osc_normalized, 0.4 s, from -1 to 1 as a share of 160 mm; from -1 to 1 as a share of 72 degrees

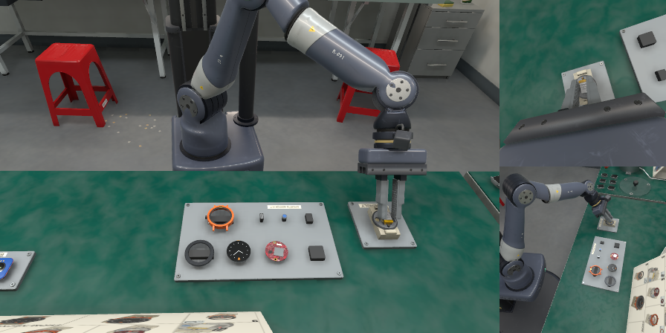R 539 317 49, 62 -10 -78, -15 -99 0, 16. Camera 861 -35 513, -71 16 -68, 19 98 4

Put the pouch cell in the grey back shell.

[0.000, 0.001, -0.028, 0.000, 0.000, 0.000, 0.80]
